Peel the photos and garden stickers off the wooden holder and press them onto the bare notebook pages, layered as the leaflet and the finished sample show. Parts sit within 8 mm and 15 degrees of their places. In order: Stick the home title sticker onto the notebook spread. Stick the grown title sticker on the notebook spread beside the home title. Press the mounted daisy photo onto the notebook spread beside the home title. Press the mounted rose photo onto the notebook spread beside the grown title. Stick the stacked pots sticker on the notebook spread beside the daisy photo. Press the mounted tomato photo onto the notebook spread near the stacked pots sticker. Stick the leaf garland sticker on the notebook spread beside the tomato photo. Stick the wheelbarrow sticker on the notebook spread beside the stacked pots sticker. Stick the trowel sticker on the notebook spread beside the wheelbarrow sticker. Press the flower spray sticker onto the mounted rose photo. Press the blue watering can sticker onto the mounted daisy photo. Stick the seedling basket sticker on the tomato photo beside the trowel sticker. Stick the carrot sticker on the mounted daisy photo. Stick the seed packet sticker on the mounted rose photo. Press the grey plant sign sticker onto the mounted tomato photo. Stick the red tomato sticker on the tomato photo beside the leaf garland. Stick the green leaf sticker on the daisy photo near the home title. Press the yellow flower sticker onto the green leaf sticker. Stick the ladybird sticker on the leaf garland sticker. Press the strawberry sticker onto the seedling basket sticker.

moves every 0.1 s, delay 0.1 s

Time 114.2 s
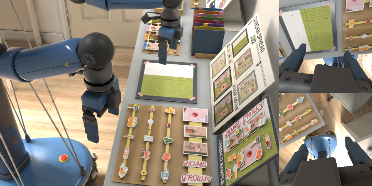C542 R478666402500600500456500410094e407632429 L528693515500600500456500410094e450635533

hold
B501501503
B503504513
B505507525
B507511537
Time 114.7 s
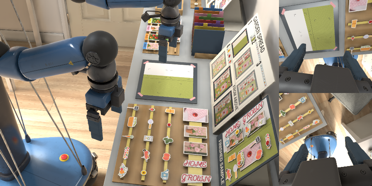C542 R483666407500600500460500408094e412632432 L529692522500600500460500408094e451635537

B509515548
B511518557
B512520564
L500500501 B513521570
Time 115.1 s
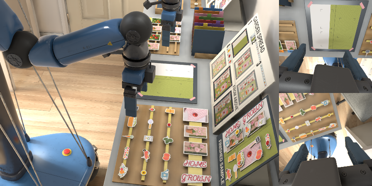C542 R506666433500600500476500403094e430632444 L531693554500600500476500403094e451635555

B514522574
B514522575
B514523575
B513522571
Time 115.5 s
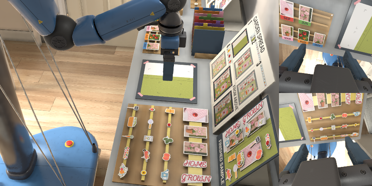C542 R527666472500600500499500400094e452632466 L525693595500600500499500400094e446635578

B512520565
B511517558
B509514549
B507511539
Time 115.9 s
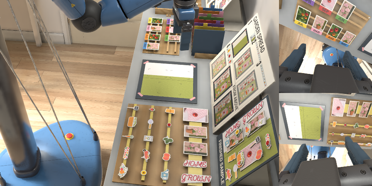C542 R538666506500600499517499401094e464632486 L513693627500600500517500401094e439635596

R499499497 B505508527
B503504514
hold
hold
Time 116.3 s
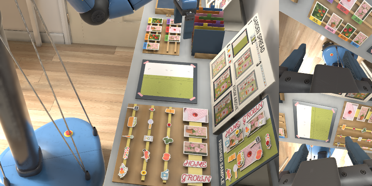C542 R539666516500600500522500402094e467632492 L508693635500600500522500402094e436635600

hold
hold
hold
hold
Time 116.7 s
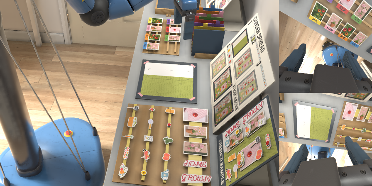C542 R539666515500600500522500402094e467632492 L508693635500600500522500402094e436635600

hold
hold
hold
R505506488500502500460 L491498497
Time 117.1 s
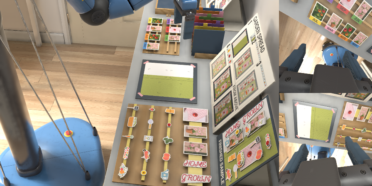C542 R539666515500600500522500402094e467632492 L508693635500600500522500402094e436635600

R511512475500504500460 L482498495
R514509464500505500460 L474497493
R516504456500505500500 L470496491
R516505452500505500500 L468496490
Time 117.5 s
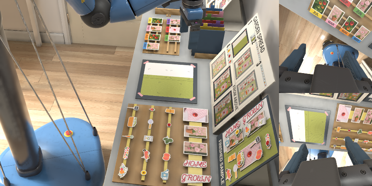C542 R545670501499600500515500401081e470632487 L498691632500600500522500402094e426639596

R514508451500505499460 L468497489
R512510450500505499471 L468497489
R510510450499506500500 L468497489
R507509449499506500500 L468497489
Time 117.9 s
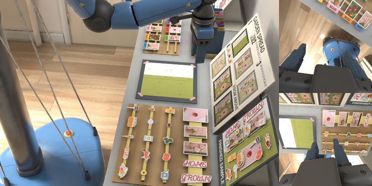C542 R551674479500600500507500400038e472631479 L484690627500600500522500402094e414643590

R505510448500505500500 L469497489
R502510448500505500500 L469496488
R500509448499505499500 L469496488
R498510448499505499500 L469497487
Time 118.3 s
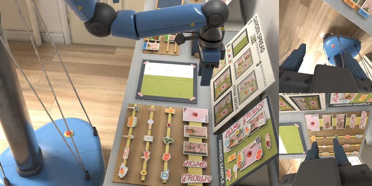C542 R552678456500600500499500400038e474629470 L470688622500600500522500402094e401644584

R495510447500505500500 L469497487
R492510447500505500500 L470496487
R491509449499505500500 L471496487
R491508456499505500500 L475497488
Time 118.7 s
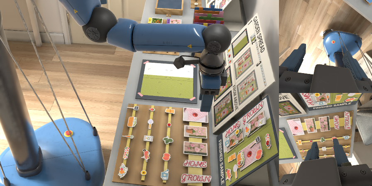C542 R548683432500600501491501400038e474627460 L457687617500600500522500402094e389642576

R492506467499505500500 L481498491
R495503482 L490499495
L497500499
hold
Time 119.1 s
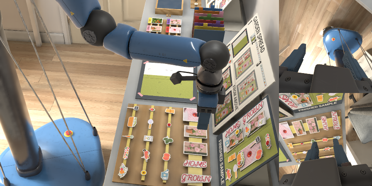C542 R546685423500600500487500401038e474627457 L451686614500600500522500402094e384641573

hold
hold
hold
R499501500 L500501500
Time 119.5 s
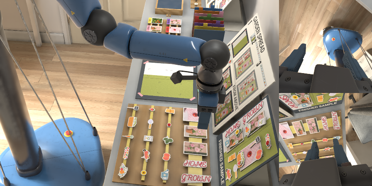C542 R546685423500600500487500401038e474627457 L452686614500600500522500402094e384641573

R500505500e499506500 L500505500e500506500
R500511500e500512500 L500511500e500512500
R500516500e499518500 L500517500e500518500
R500521500e499521500 L500521500e500520500
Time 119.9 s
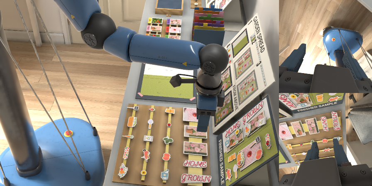C542 R546690423500600500487500401038e473631457 L451691614500600500522500402094e384646573

R500526500e499521500 L500525500e499521500
R500525500e500520500 L500525500e500520500
R500521500e500520500 L500521500e500520500
R500519500e499520500 L499519500e500520500
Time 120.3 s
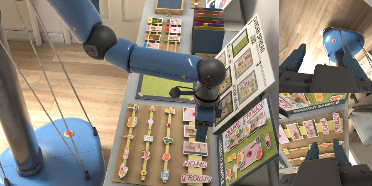C542 R546701423500600500487500401038e474640457 L452703614500600500522500402094e384655573

R500519500e499521500 L499520500e500520500
R500520500e499521500 L500521500e500520500
R500521500e499521500 L500521500e500520500
R500519500e499521500 L500519500e500520500
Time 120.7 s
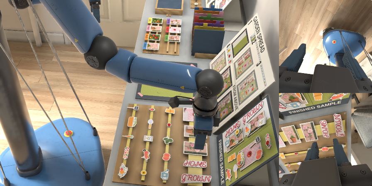C542 R546711423500600500487500401038e474650457 L451712614500600500522500402094e384664573

R500519500e499521500 L500518500e500520500
R500521500e499521500 L500520500e500520500
R500520500e499521500 L500520500e500520500
R500519500e499521500 L500520500e500520500
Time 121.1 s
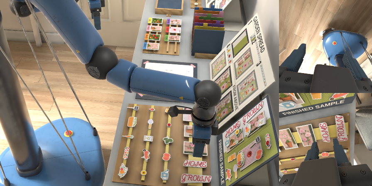C542 R546720423500600500487500401038e474659457 L451721614500600500522500402094e384673573

R500519500e499521500 L500520500e500520500
R500520500e499521500 L500520500e500520500
R500519500e499521500 L500519500e500520500
R500515500e499521500 L500515500e501521501
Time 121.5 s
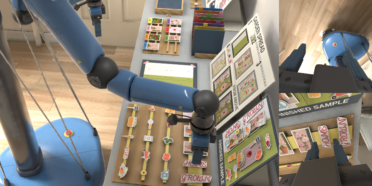C542 R546728423500600500487500401038e474668457 L452730614500600500522500402094e384682573

R500509500e499516500 L500509500e501516501
hold
hold
hold
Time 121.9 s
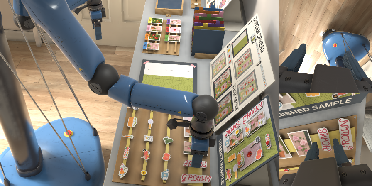C542 R546729423500600500487500401038e474672457 L452731614500600500522500402094e384686573

hold
R500501500
R500502500
R500507501
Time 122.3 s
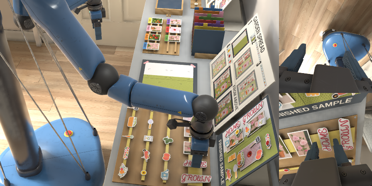C542 R546730423500600500487500401038e474672457 L452731614500600500522500402094e384686573

R501513502501500499500
R500513502
R500509500
R500507500
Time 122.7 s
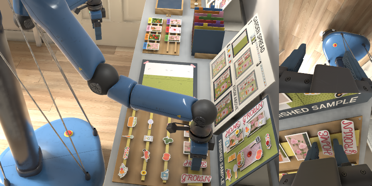C542 R546735424500600501487501401038e473672457 L452731614500600500522500402094e384686573

R500505500
hold
hold
hold
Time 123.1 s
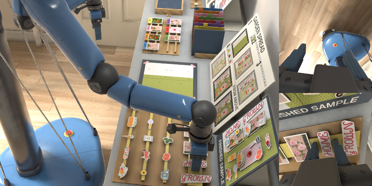C542 R546735424500600500487500401038e474672457 L451731614500600500522500402094e384686573

R500503500
R500501500500500500481
hold
L500500500
hold
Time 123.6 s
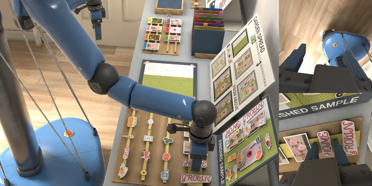C542 R546735424500600500487500401034e474672457 L452731614500600500522500402094e384686573

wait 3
R499501501500500500492
hold
hold
R499496501
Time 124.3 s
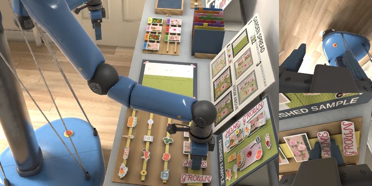C542 R546735424500600500488500401025e474672457 L451731614500600500522500402094e384686573

R499490503
R498486512
R495487524
R492490538
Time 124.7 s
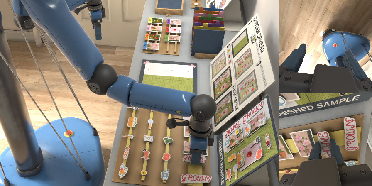C542 R545730429501600500487500401025e471674460 L451731614500600500522500402094e384686573

R491492548
R490495552
R490498552
R490500552
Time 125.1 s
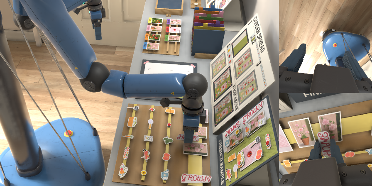C542 R541728451501600499487499401025e464680470 L451731614500600500522500402094e384686573

R490500551
R490500551
R489500551
R489500551
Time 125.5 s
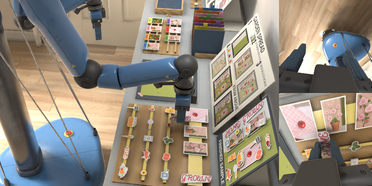C542 R537728474500600499487499401025e458683478 L451731614500600500522500402094e384686573

R490500552
R491500552
R490500551
R490499551
